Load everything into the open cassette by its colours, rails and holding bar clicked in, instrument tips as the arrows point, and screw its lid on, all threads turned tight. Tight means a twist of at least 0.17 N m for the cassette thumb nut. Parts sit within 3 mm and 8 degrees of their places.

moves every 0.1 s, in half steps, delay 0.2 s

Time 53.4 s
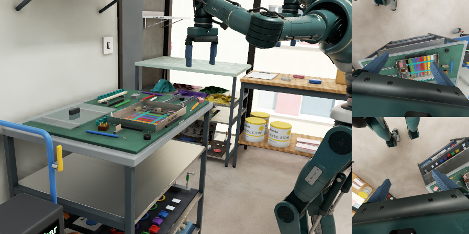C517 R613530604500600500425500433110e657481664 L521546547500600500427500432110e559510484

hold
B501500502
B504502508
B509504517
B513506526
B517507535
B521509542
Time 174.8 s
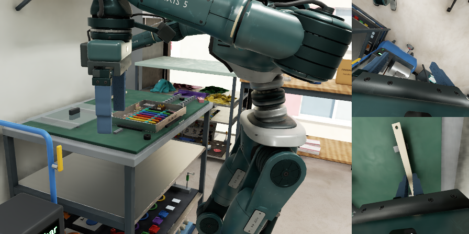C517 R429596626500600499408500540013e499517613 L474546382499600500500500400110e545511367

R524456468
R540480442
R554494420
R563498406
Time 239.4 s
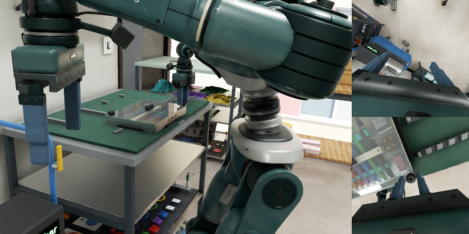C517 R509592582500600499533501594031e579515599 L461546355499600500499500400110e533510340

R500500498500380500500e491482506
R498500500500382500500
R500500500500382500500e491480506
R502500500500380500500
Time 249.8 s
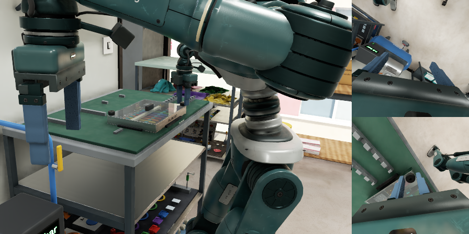C517 R509592582500600499580499440031e583530593 L461546355499600500499500400110e533510340

R500500500500380500500e493464516
R500500498500380500500
R498500498498380500500e490472512
R500500500498380500500
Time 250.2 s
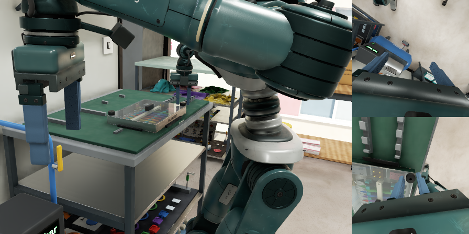C517 R509592582500600499597500523031e581522597 L461546355499600500499500400110e533510340

R500500500500380502500e494474508
R500500498500380502500
R498500498500380500500e490476510
R500500500500380500500
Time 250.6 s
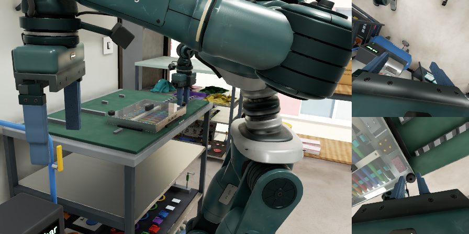C517 R509592582499600499544501590031e579516599 L462546355499600500499500400110e533510340

R500500500500382500500e493482506
R500500500500380500500
R500500500500380500500e493482506
R500500500500380500500
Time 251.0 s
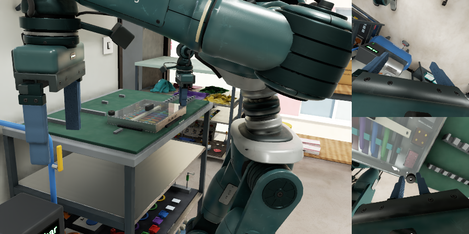C517 R509592582500600499458501591031e577511601 L462546355499600500500500400110e533510340

R500500498500380500500e495484505
R502500498500380500500
R500500498500382500500e493484504
R500502500500382500500
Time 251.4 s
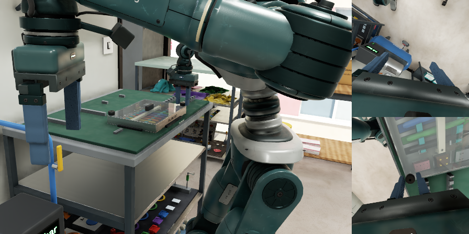C517 R509592582500600499403500524031e575507602 L461546355499600500499500400110e533510340

R500502500500394500500e495488503
R500500500500412500469
R500498500500448500500
hold
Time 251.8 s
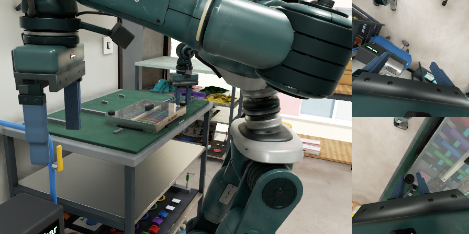C517 R509592582500600499414500449029e573505602 L461546355499600500499500400110e533510340

hold
R494500499500508502500
R494500499500546502500
R494500499500590502500e506516499
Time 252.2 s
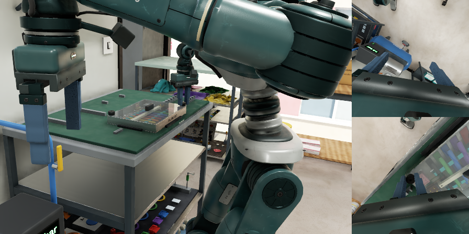C517 R510592582501600499417500444022e573504602 L462545355499600500499500400110e533510340

R494498499500612502500
R494498499500616502500e511516495
R496498501500616502500
R496498501500616502500e511520493
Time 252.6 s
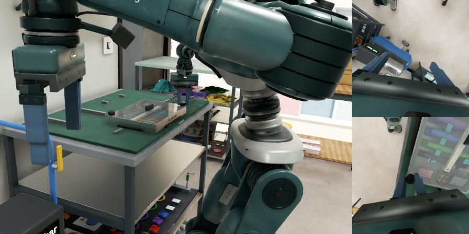C517 R509592582500600499401501514022e574507602 L462546355499600500499500400110e533510340

R498498500500616500500
R498498500500616500500e509522494
R500498500500614500500
R500498500500614500500e513520493
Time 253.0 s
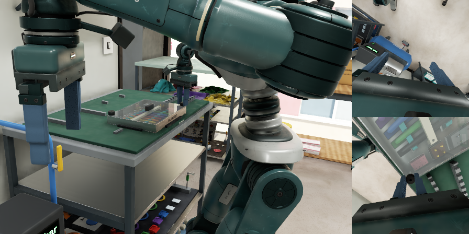C517 R509592582500600499446501584022e576511601 L461545355499600500500500400110e533510340

R502498500500614500500e512522491
R502498500500614500500e512528489
R502498500500614500500
R502498498500616500500e508526490
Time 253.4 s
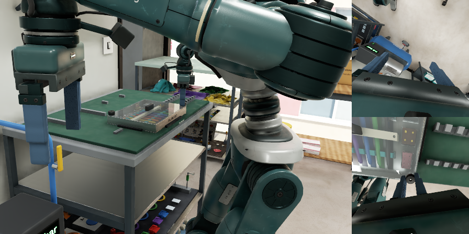C517 R509592582499600499526501596022e579515599 L461545355499600500500500400110e533510340

R502498498500616498500
R502498498500614498500e508530490
R501498496500614498500
R501498496500614500500e505532487
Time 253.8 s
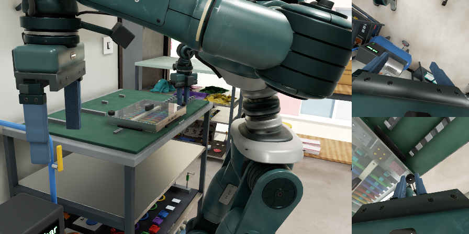C517 R509592583500600499590501543022e581521597 L462545355499600500499500400110e533510340

R501498496500614500500e509534486
R499498496500606500500
R499498496498568500500e504522489
R497498497498528500500
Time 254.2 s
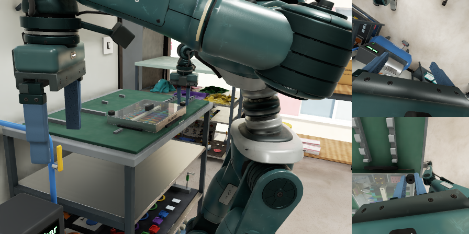C517 R509592583500600500593499464022e582527594 L462545355499600500499500400110e533511340

hold
hold
R497498497498502500510
R497500497498502500509
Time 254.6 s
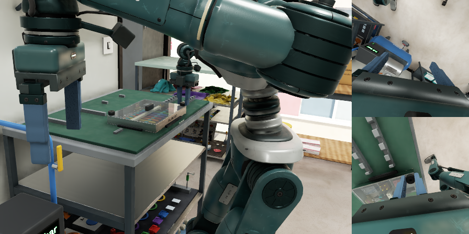C517 R509592583501600499589499454022e583529594 L462545355499600500499500400110e533510340

hold
hold
hold
hold
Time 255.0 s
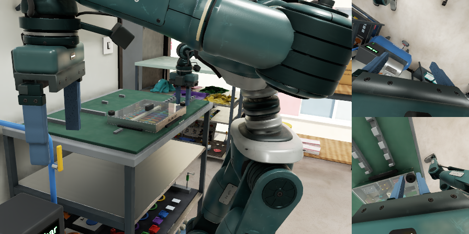C517 R509592582500600499588499453031e582529594 L462546355499600500500500400110e533510340

hold
R500482500
R500460500
R498430502
R497404505500500500540e496480509
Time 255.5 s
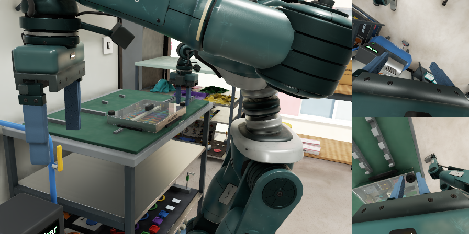C517 R509590582500600499588499453031e583528594 L461546355499600500499500400110e533510340

R492390512500500500540e490462519
R487394517500498500540e483448524
R487418517500498498538e482452522
R490448512e485464516
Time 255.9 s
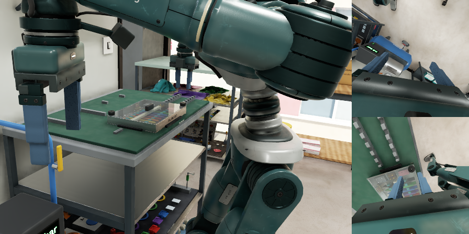C517 R508569584500600499588500453046e581521597 L461546355499600500499500400110e533510340

R495476505
hold
hold
hold
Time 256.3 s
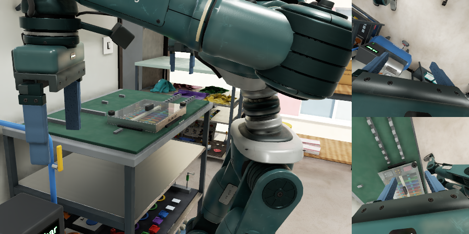C517 R506560586501600499589499454080e579516599 L461546355499600500500500400110e533510340

hold
hold
hold
hold
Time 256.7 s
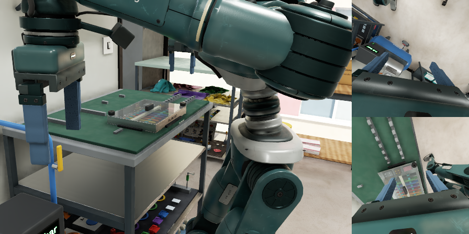C517 R506560586501600499589499454080e579516599 L461546355499600500499500400110e533510340

hold
hold
hold
hold
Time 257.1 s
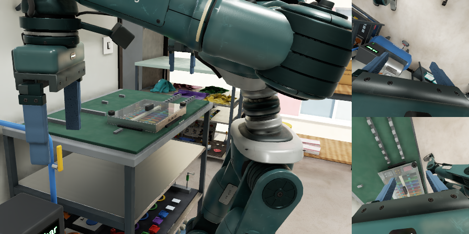C517 R506560586501600499589499454080e579516599 L461546355499600500499500400110e533510340

done
